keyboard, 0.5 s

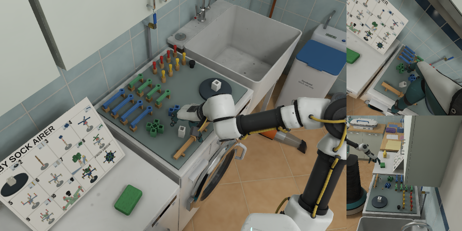R 45 832 582, 0 100 0, -78 0 62, 96, tips 15 -12 123, 24 105 124, 6 106 125, -10 40 66, -22 39 59. Base. Camera 1901, 0 79 62, 100 0 0

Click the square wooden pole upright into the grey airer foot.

B -1 -11 -0.1
